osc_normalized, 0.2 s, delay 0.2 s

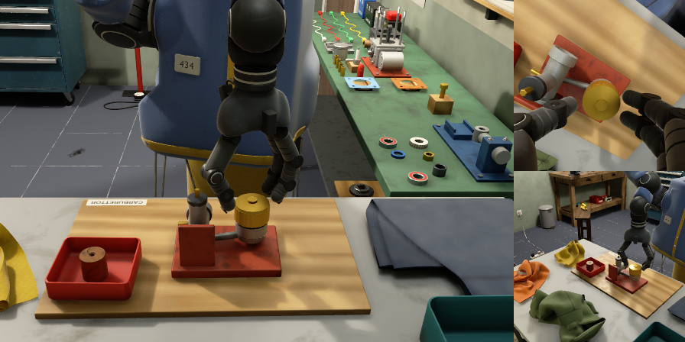R 591 201 124, 0 0 -100, -69 72 0, 58, tips 0 -41 176, 15 40 178, -15 40 178. Camera 1281 349 563, -85 -17 -49, -22 98 3

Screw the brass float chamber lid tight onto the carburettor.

[0.002, 0.003, 0.002, -0.002, 0.002, 0.600, 0.24, 0.000, 0.000, 0.000, 0.000, 0.000, 0.000, 0.000, 0.000, 0.000]
